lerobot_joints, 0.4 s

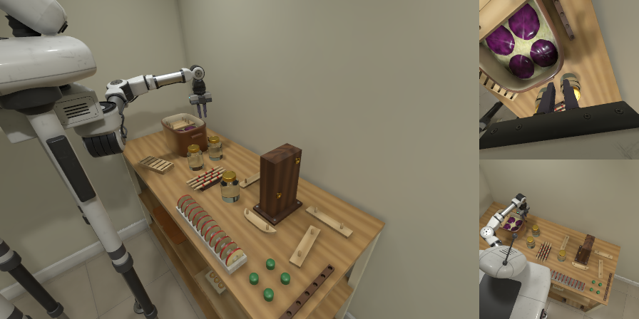R joints -63 100 85 86 80 95 -90, 774 179 1027, 0 0 -100, 91 -41 0, 17. Torso joints 666. Base. Camera 72 -778 1456, 61 60 -53, 68 -73 -4
{"j1.pos": -62.6, "j2.pos": 100.0, "j3.pos": 85.4, "j4.pos": 86.5, "j5.pos": 80.0, "j6.pos": 95.1, "j7.pos": -90.3, "grip.pos": 15, "t1.pos": 666.4, "forward.pos": 0.0, "left.pos": 0.0, "turn_left.pos": 0.0}

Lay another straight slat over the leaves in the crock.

{"j1.pos": -61.1, "j2.pos": 102.8, "j3.pos": 82.0, "j4.pos": 96.7, "j5.pos": 76.1, "j6.pos": 96.2, "j7.pos": -94.9, "grip.pos": 15, "t1.pos": 666.4, "forward.pos": 0.0, "left.pos": 0.0, "turn_left.pos": 0.0}
